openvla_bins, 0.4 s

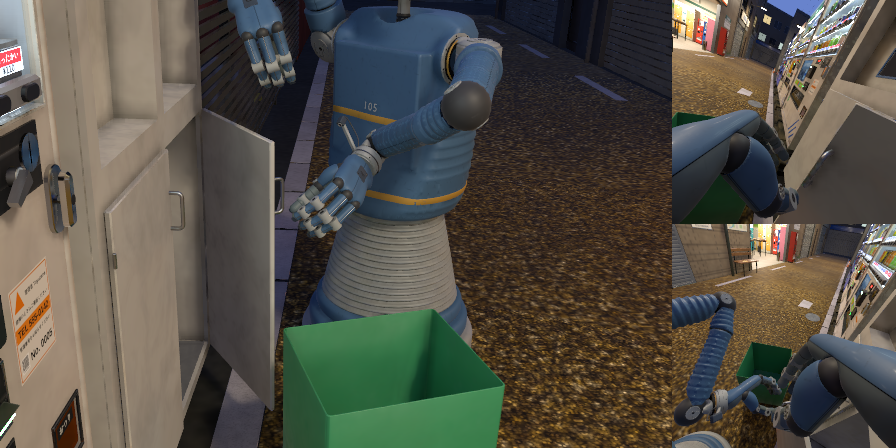R -129 -383 1775, 28 80 52, 14 51 -85, 41, tips 26 41 198, 37 108 200, 7 108 200, -22 108 194. L -91 -32 1816, -81 58 4, -19 -33 93, 60, tips 27 -32 198, 37 -118 200, 7 -118 200, -22 -119 194. Camera 1355, 3 -93 -36

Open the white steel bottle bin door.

128 128 128 128 128 128 69 128 128 128 128 128 128 128 128 128 128 128 128 118 178 119 130 173 154 100 128 128 128 128 128 128 128 128 128 128 128 128
